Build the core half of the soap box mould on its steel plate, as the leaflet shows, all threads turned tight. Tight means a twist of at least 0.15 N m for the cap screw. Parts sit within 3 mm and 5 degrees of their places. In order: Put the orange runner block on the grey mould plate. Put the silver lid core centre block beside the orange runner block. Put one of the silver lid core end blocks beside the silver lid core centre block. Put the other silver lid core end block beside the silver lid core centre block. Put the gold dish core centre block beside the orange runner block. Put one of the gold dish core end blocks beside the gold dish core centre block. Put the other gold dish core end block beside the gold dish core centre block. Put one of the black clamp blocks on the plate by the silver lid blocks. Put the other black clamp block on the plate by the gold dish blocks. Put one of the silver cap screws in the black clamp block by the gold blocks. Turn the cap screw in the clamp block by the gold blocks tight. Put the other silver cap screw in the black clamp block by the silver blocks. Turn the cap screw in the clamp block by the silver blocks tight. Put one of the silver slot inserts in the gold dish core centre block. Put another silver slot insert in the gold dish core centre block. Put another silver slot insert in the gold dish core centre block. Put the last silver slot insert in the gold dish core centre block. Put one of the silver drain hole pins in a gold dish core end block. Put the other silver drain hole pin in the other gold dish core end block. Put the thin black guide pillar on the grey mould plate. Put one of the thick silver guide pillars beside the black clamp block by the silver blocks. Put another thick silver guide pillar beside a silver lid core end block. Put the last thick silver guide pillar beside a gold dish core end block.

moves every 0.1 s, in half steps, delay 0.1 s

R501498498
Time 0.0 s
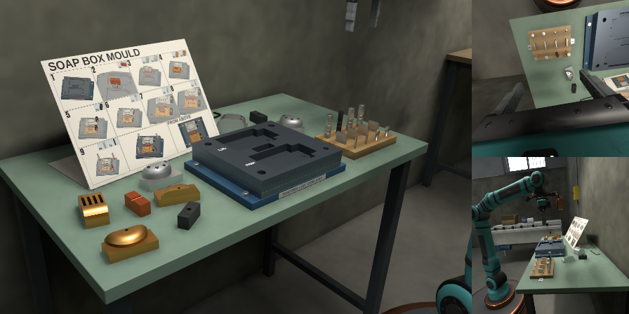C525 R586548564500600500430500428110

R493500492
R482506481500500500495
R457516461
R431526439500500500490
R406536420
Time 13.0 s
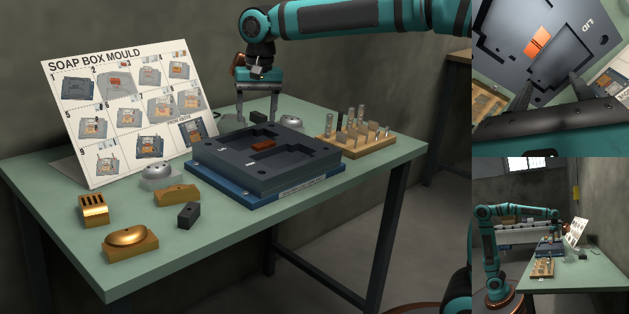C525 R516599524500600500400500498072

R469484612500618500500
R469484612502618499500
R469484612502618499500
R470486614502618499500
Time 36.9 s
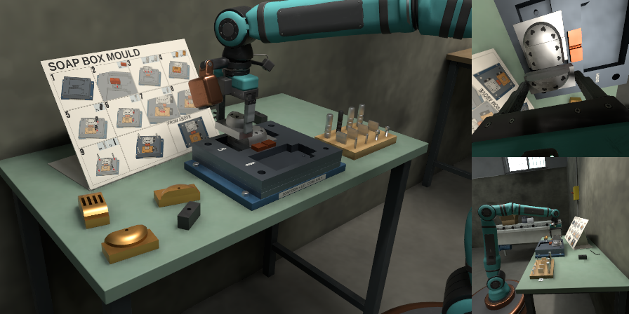C525 R503600510499600500564500423092

R502542499
R502544499
R502538499
R502530499
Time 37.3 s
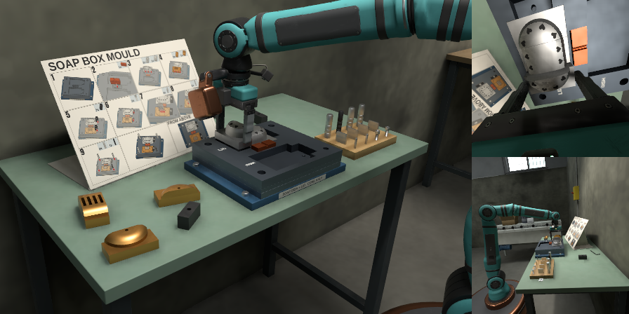C525 R503606510500600500564500423092

R502516499
hold
hold
R502500499501500502510
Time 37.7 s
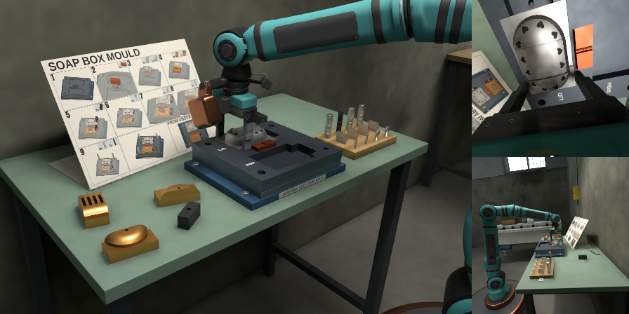C525 R503611510500600500564500424092

hold
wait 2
R502498499
R502486499
R502470499
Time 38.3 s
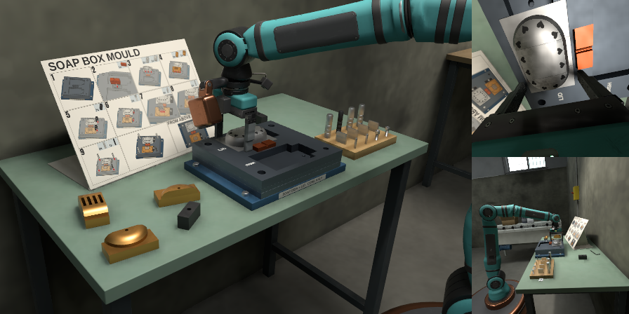C525 R503611510500600500564500424102

R502448499
R496430495500498500497
R479424479500488500500
R454430458500474500496
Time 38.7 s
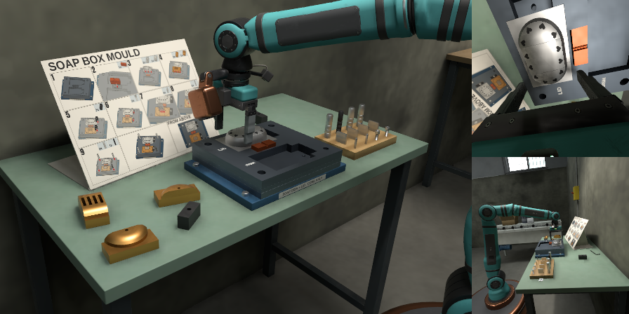C525 R502604510499600500565501424099

R425452433500458500500
R403474415500446500496
R390494402500440500500
R385504397500436500496
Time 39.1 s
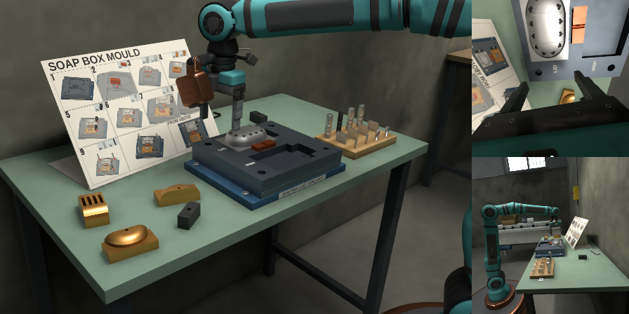C525 R492595501499600500578500438091

R384510395500436500500
R382512396500436500496
R382514396500436500500
R383512398500436500496
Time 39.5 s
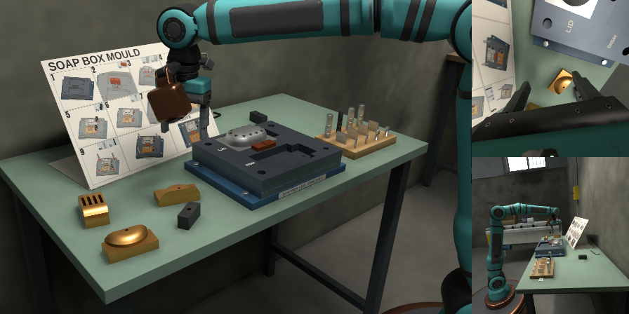C525 R473597484500600500595500470083

R385512397500436500500
R385512397498436501496
R387516399498438501500
R393522403498440501500
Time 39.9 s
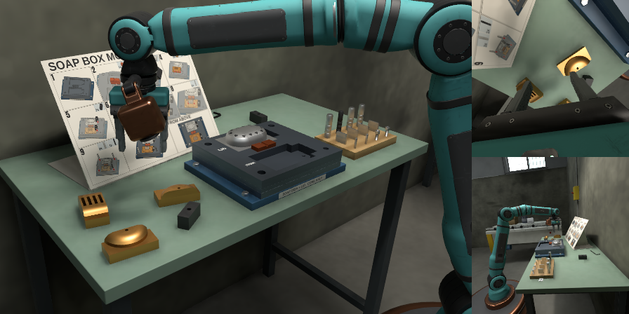C525 R453599467500600501600500506075

R408536417501448502500
R425548433501458502500
R451556454499472502500
R472558475498484501497
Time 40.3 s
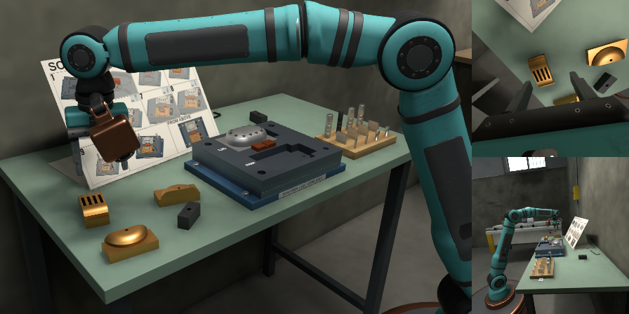C525 R437605452500600501593500537075

R488546489
R498534494
R501518498
hold
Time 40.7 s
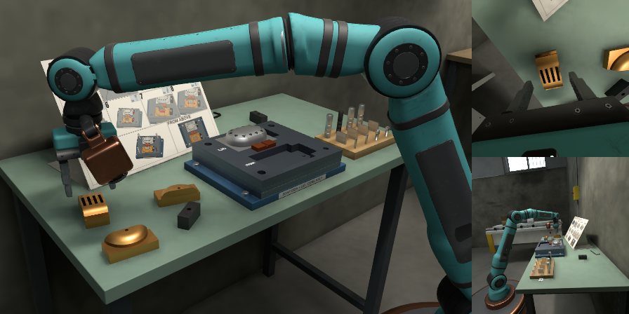C525 R433613449500600500590500543072

hold
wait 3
R502506501
R501518504
R501532504
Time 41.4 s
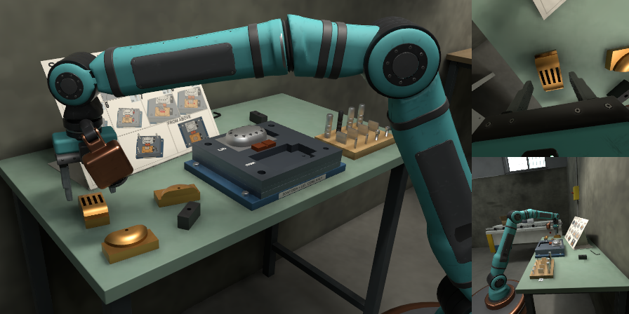C525 R433615449500600500590500543072

R501538504
R502534501
R504524501
R502512499
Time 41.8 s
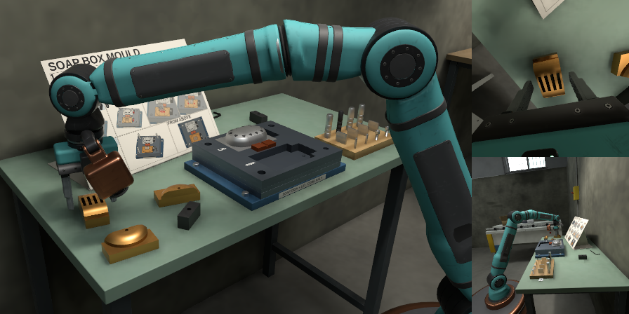C525 R432621450500600500590500543072

R502504499501500502460
R502500499500500500460
R504496499500500500460
R502496499500500500460
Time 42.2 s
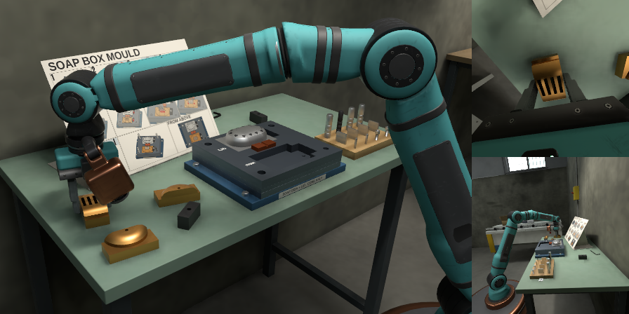C525 R432623450500600500590500543046

R504494499500500500490
R504480501500500500490
R509464503500498500490
R531436512
R558414524500496500500
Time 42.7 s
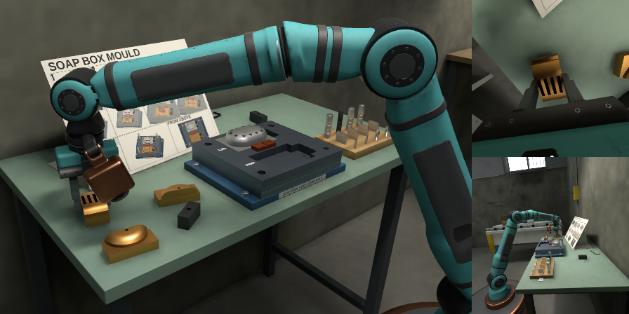C525 R433621450500600500590500543046

R594406540501494502500
R620416551500492500500
R638434560500490500500
R645448562500490500500
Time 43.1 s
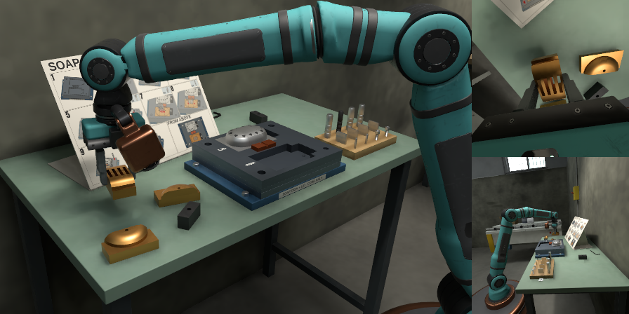C525 R448608456500600500588500547046

R647454564500488500500
R649456563500490500500
R649456563500490500500
R649456563502490499500
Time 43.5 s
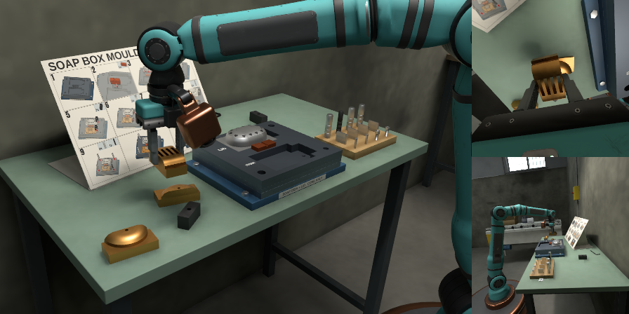C525 R472602467499600500585501552046

R650456565502488499500
R650456565502488499500
R649458563500490500500
R647460564500490500500
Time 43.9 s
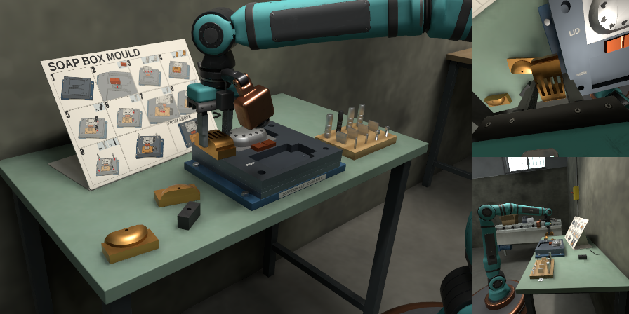C525 R496596477499600500582500558046

R645470562500490500500
R640482560499490498500
R628506555501492498500
R611528548501492498500
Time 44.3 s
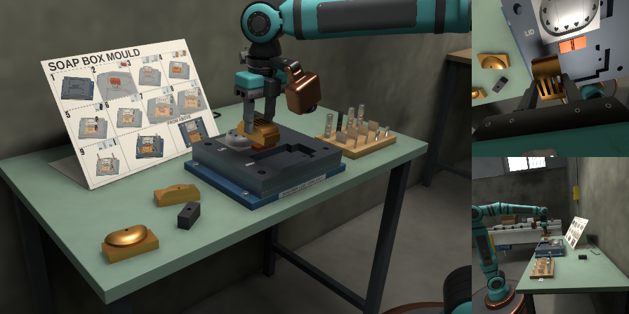C525 R519592487499600500578501562046

R577548533
R546556519
R521548508
R509534503500500500500
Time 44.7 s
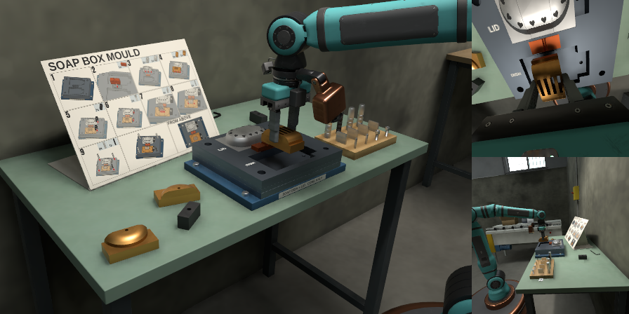C525 R531601493500600500576500565046

R504516501
R502502499
hold
hold
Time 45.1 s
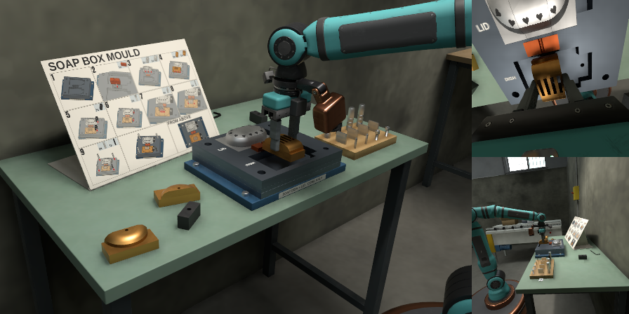C525 R532605493500600500576500565046

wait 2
R502496499
R500500500501500502500
R500504500
R502510499
R502516499
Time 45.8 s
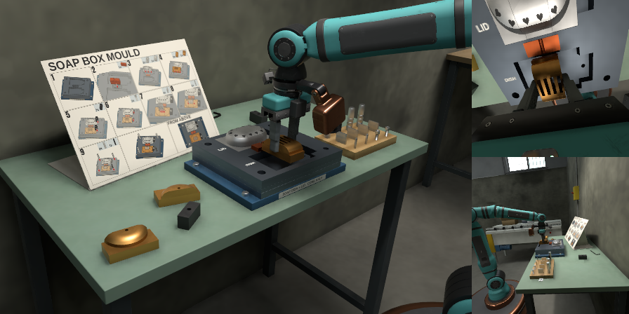C525 R531606493499600500576500565046

R502522499
R502522499
R502518499
hold
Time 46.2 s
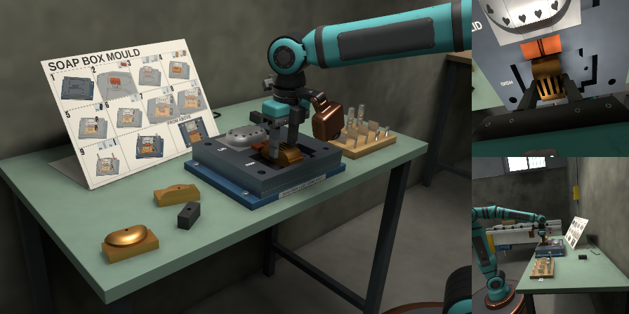C525 R531610493499600500576500565046

R502502499
hold
hold
R502502499500500500512
hold
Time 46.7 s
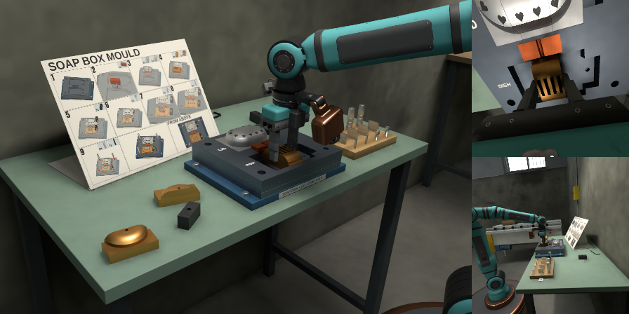C525 R531612493499600500576500565046

hold
hold
R502496499
R502482499
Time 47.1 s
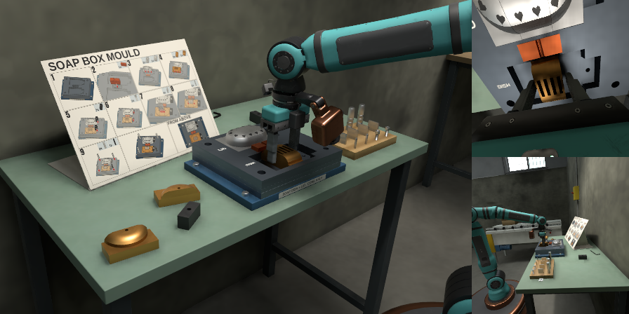C525 R531612493499600500576500565058

R501464498
R498438494
R490420486500502500506
R464410463
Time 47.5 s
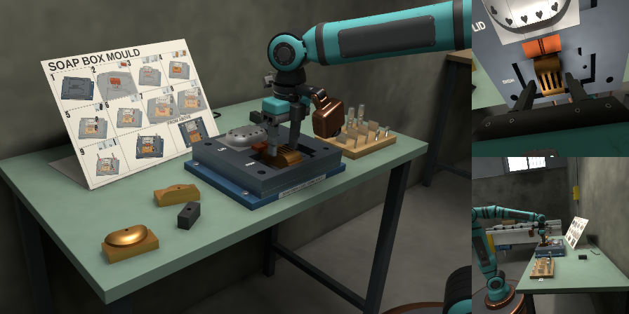C525 R531606493499600500576500565058

R436414436500504500510
R410438410500504500500
R394462394500506500506
R386488386
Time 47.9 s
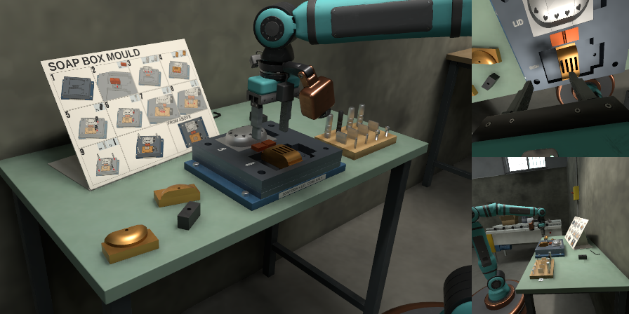C525 R521593483500600501578500563077

R385504383498506501507
R385514383498506501500
R385518383498506501507
R383520383498506501500
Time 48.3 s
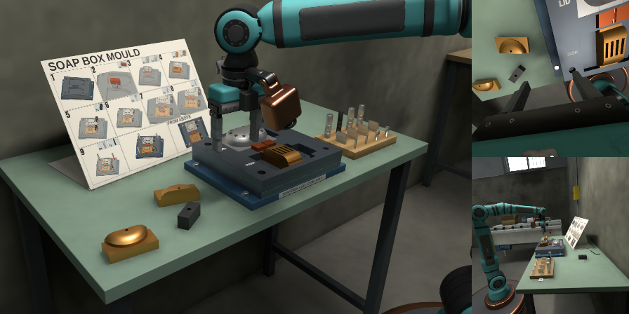C525 R501593464500600501580499560091

R383520383499506502507
R383520383499506502500
R383520383499504502506
R385524385498504501500
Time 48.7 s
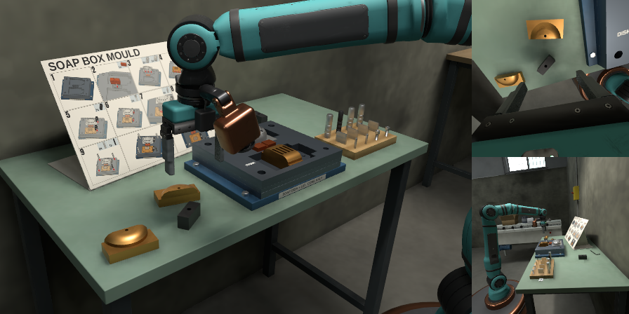C525 R482597445500600501582500557104

R388530388498504501505
R400542399498506501500
R415554413
R440562439
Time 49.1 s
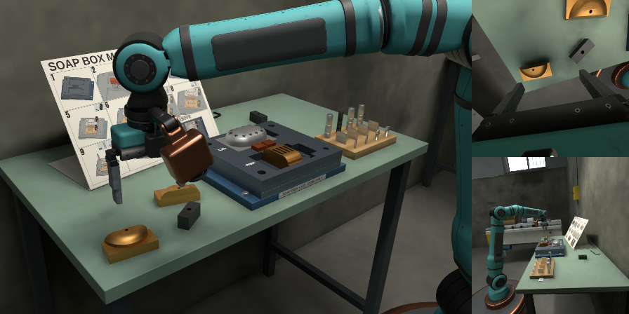C525 R464602427500600501584499555109

R464564463
R484554482
R496538493
R499520498
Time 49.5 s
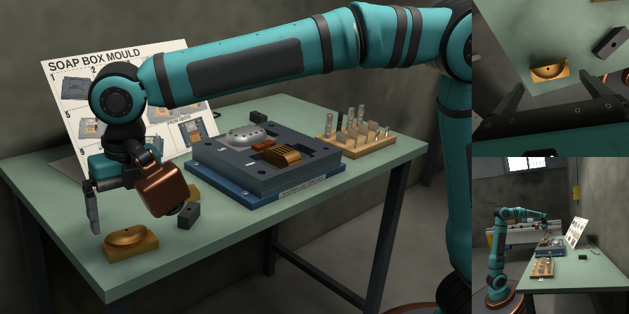C525 R457612421500600500584500554109

hold
hold
hold
hold
R502508501
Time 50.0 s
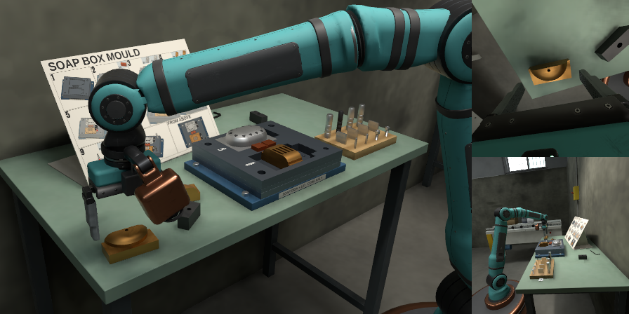C525 R457614421500600500584500554109

R501520502
R501532502
R501538502
R502534501
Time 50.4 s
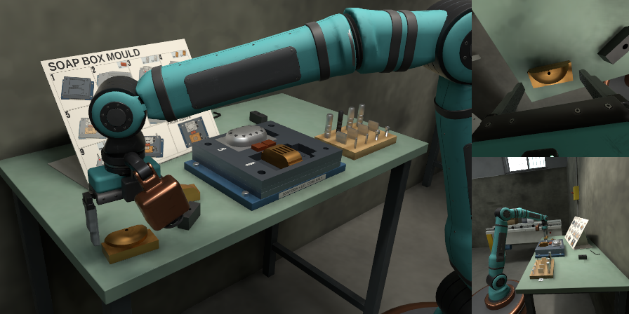C525 R457618421500600500584500554109

R502524501
R502512501
R502504499500500500460
R502500499500500500460
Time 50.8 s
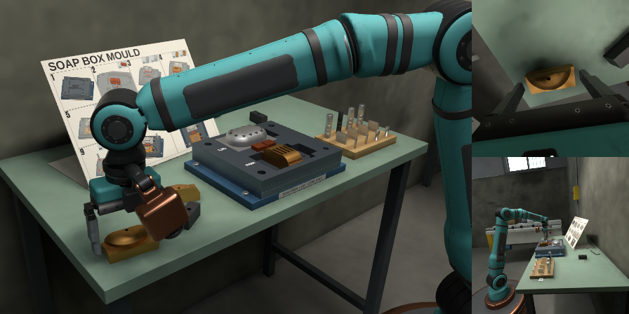C525 R457623421500600500584500554109

R502498499500500500460
R502498499500500500490
R502494499500500500490
R504482501500502500490
R507464504
R522438518501512502500
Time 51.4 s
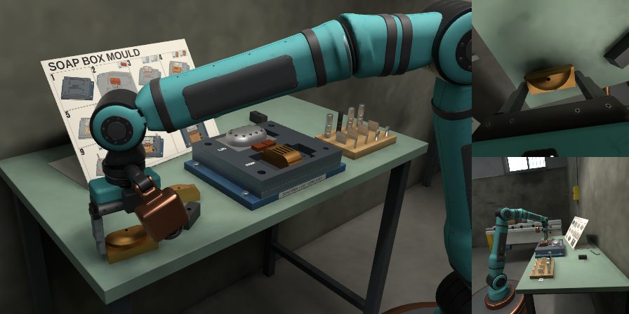C525 R457623421500600500584500554092

R540416536501522502500
R565408564501540502500
R588416584500554500500
R604432600500564500500
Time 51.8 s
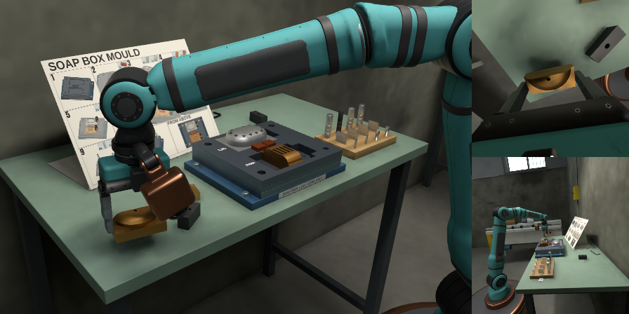C525 R462613426500600500589500545092

R612444606500568500500
R612450608500568500500
R615452609500570500500
R615452609500570500500
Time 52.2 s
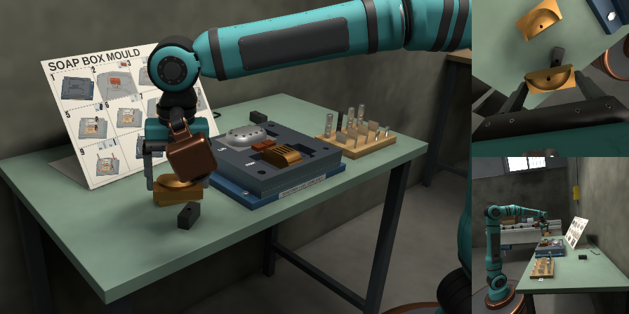C525 R479603443500600500600500509092

R615452609500570500500
R615452609500570500500
R615454609501570502500
R615456609502570499500
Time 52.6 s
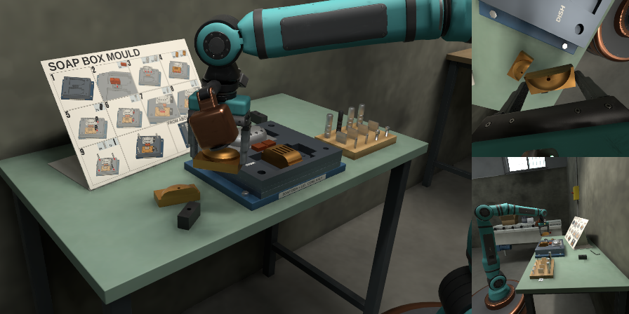C525 R497597461500600500595500470092

R609462605502568499500
R598480595502560499500
R585502581500552500500
R561526557500536500500
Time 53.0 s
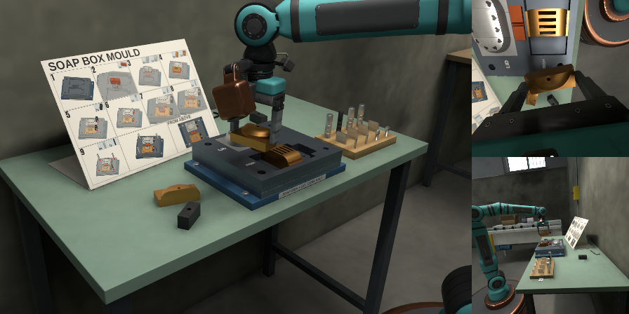C525 R515592478500600500577500436092

R538542534500522500500
R517542516
R506532506
hold
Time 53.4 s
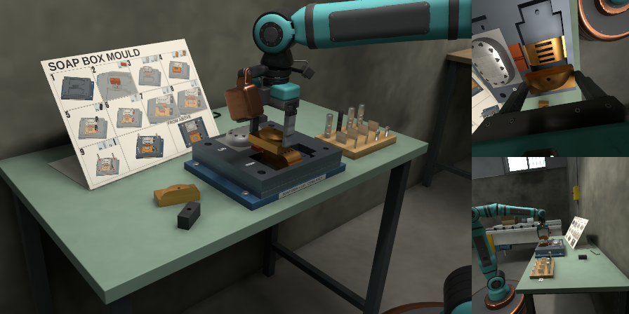C525 R523598485500600500565500424092

R502502501
hold
hold
hold
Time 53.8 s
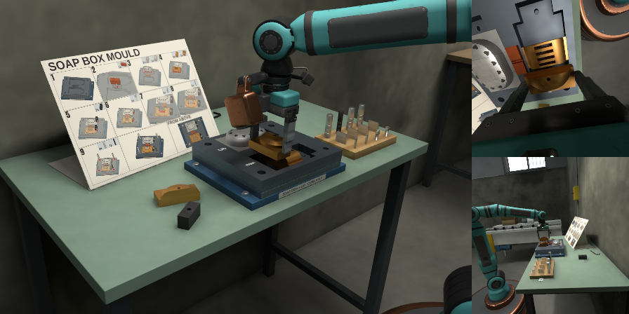C525 R523601486500600500565500424092

R502496499
R504498499
R504504499
R504508499
R502514499
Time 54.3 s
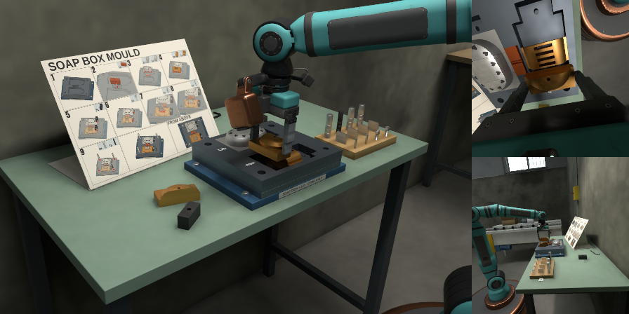C525 R523601486500600500565500424092

R502520499
R500526500
R502530499
R502528499
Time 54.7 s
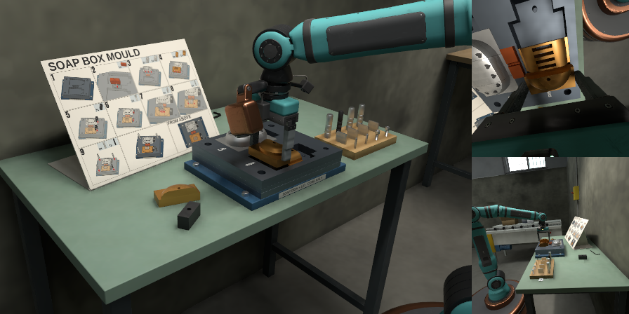C525 R523606486500600500565500424092

R502522499
R502514499500500500500
hold
hold
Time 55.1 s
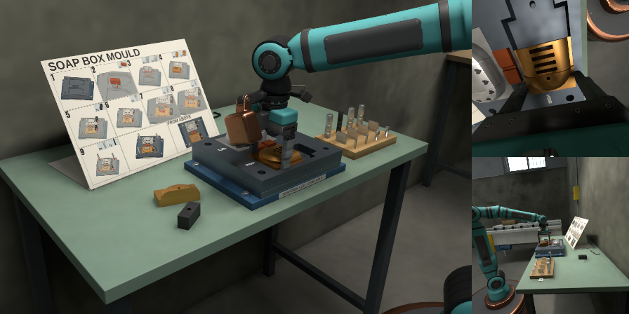C525 R523611486500600500565500424092

R502496499
hold
hold
R502502499501500502510
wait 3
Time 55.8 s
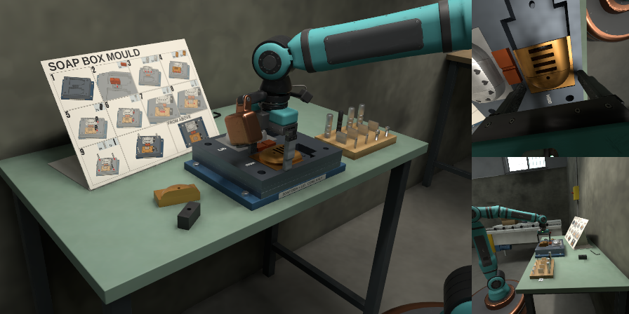C525 R523611486500600500565500424102

R502494499
R502480499
R498458499502498499500
R493432496502492499500
R469424488500476500500
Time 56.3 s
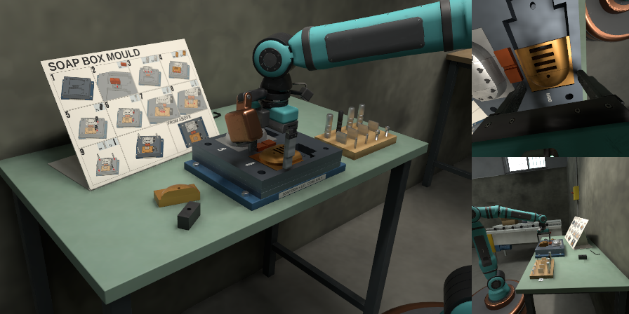C525 R523608486500600500565500424102

R440430476500454500500
R407452464500432500504
R379480453500414500500
R365502449500402500500
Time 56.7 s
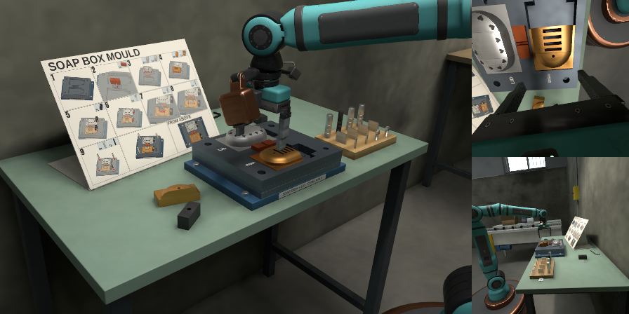C525 R515597483500600500580500440106

R358514447500396500500
R363520448500398500503
R372524449500406500500
R390534456500418500500
